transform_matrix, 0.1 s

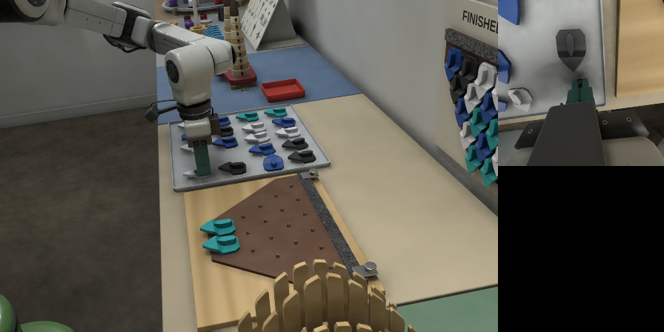R 650 -7 825, -1 0 -100, -2 -100 0, 6. Base. Camera 627 -957 1334, 11 87 -48, 98 -18 -10
matrix: 1.000 -0.017 -0.006 0.650 -0.017 -1.000 0.002 -0.007 -0.006 -0.002 -1.000 0.825; gripper: 0.006
base: 0.000 0.000 0.000

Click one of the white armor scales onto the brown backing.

matrix: 1.000 -0.017 -0.005 0.652 -0.017 -1.000 0.002 -0.015 -0.005 -0.002 -1.000 0.848; gripper: 0.000
